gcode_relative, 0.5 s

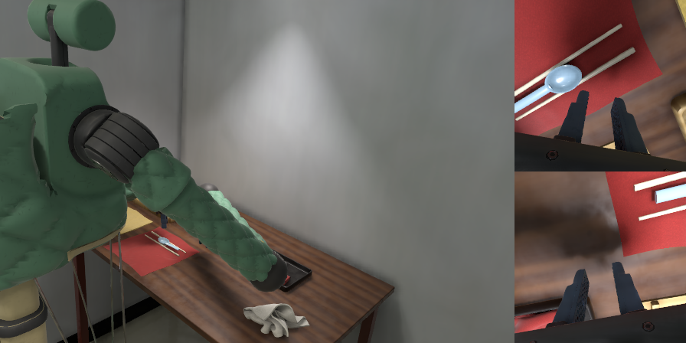R 605 33 62, -1 0 -100, -1 100 0, 29. L 572 249 69, 9 0 -100, 68 73 6, 28. Base. Camera -443 -1088 957, 71 60 -35, 67 -74 9

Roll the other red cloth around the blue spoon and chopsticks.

T1 G91 G1 X0.9 Y19.9 Z-7.8
T2 G91 G1 X14.0 Y27.2 Z-6.8 A-0.7 B1.9 C16.5 S27.8
